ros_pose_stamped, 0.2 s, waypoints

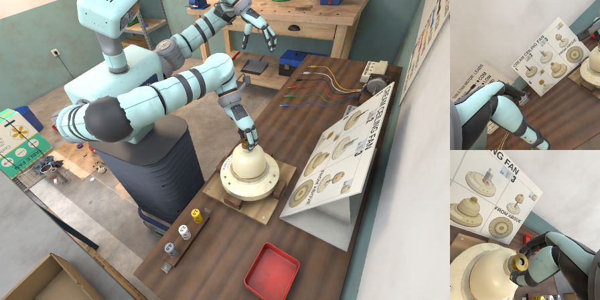R 567 -55 190, 0 0 -100, 80 -60 0, 34, tips 13 15 104, 20 62 105, 5 62 105. L 488 243 323, 0 0 -100, -100 0 0, 81, tips 13 10 103, 18 -89 104, 3 -90 105. Base. Camera 769 -466 646, -39 57 -72, 89 45 -13
right_pose: {position: {x: 0.5667, y: -0.0549, z: 0.1900}, orientation: {x: -0.896, y: -0.445, z: 0.001, w: 0.001}}
right_gripper: {position: 0.0340}
right_thumb: {thumb_x: 0.0125, thumb_y: 0.0155, thumb_z: 0.1044}
right_index: {index_x: 0.0200, index_y: 0.0623, index_z: 0.1052}
right_middle: {middle_x: 0.0051, middle_y: 0.0618, middle_z: 0.1049}
left_pose: {position: {x: 0.4877, y: 0.2432, z: 0.3234}, orientation: {x: 0.707, y: -0.707, z: 0.000, w: 0.001}}
left_gripper: {position: 0.0806}
left_thumb: {thumb_x: 0.0127, thumb_y: 0.0103, thumb_z: 0.1033}
left_index: {index_x: 0.0178, index_y: -0.0890, index_z: 0.1043}
left_middle: {middle_x: 0.0034, middle_y: -0.0895, middle_z: 0.1053}
base: {forward: 0.0000, left: 0.0000, turn_left: 0.000}

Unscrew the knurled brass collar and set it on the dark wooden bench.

right_pose: {position: {x: 0.5659, y: -0.0549, z: 0.1895}, orientation: {x: -0.896, y: -0.445, z: 0.001, w: 0.000}}
right_gripper: {position: 0.0266}
right_thumb: {thumb_x: 0.0125, thumb_y: 0.0194, thumb_z: 0.1044}
right_index: {index_x: 0.0200, index_y: 0.0575, index_z: 0.1052}
right_middle: {middle_x: 0.0052, middle_y: 0.0575, middle_z: 0.1050}
left_pose: {position: {x: 0.4874, y: 0.2431, z: 0.3235}, orientation: {x: 0.707, y: -0.707, z: -0.001, w: 0.001}}
